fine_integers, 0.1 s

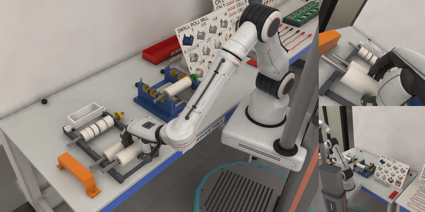R 425 455 880, 29 -8 -95, 92 -24 30, 43, tips 21 34 176, 33 98 178, 9 98 177, -14 58 81, -31 58 73. Base. Camera -81 1126 1762, 40 -67 -63, -86 -51 0
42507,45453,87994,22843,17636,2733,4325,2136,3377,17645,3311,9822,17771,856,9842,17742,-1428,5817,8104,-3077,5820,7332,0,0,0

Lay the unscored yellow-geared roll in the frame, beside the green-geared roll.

42971,43056,90761,23321,18084,2120,2828,2357,6362,16815,3155,8375,17397,810,8501,17271,-1416,6010,7949,-3042,5860,7246,8,-11,0
